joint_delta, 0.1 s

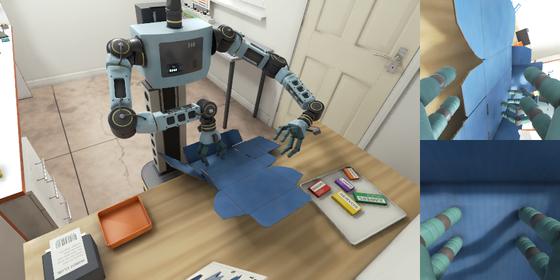R joints 57 23 -85 110 40 -90 -5, 417 -17 797, 33 0 -95, 0 100 0, 58, tips 18 -37 131, 19 37 131, -19 37 131, -19 -40 131. L joints 54 51 -64 63 144 -66 60, 570 212 890, 19 -91 -36, -34 -40 85, 70, tips 19 43 131, 19 -43 131, -19 -43 131, -19 42 131. Torso joints 660. Base. Camera 982 -432 1513, -62 43 -66, 53 85 5

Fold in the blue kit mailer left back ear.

R493506482513458509518508t501496500i500504500m500503501r500502500 L495460501439495491477499t500500500i500500500m500500500r500500500 B500500500
